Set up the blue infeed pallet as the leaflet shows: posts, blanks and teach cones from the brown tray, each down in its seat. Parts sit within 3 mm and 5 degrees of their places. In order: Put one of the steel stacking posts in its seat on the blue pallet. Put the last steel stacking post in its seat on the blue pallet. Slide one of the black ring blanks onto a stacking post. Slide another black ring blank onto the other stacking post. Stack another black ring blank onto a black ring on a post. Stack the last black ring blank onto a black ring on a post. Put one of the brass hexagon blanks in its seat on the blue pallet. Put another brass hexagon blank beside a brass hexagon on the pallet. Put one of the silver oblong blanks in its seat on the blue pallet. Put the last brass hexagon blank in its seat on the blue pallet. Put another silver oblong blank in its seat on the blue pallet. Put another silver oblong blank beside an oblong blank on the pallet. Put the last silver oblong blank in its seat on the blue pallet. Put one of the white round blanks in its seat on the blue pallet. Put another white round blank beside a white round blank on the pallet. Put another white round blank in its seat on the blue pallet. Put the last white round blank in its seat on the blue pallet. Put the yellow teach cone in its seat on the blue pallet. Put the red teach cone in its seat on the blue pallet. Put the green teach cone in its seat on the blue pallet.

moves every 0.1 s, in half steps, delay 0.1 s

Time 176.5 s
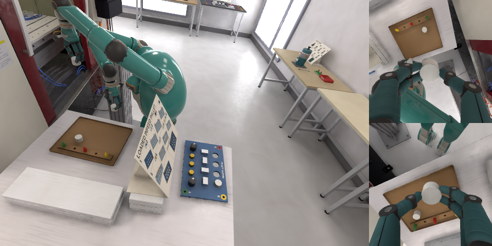C542 R421693482501600500588500453031t500476645i512525646m488524646e384612543 L381621479500600500414500551032t500524645i512476647m488476646e444591449

B444519571
B442520574
B442519574
B445518570
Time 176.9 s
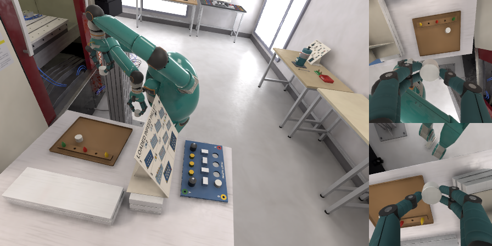C542 R460693476500600501596500472031t500476645i512525646m488524646e411612528 L422621464500600501405499532032t500524645i512476647m488476646e489591448

L495500503499500498500 B450517565
B457516556
B465513545
B475509533
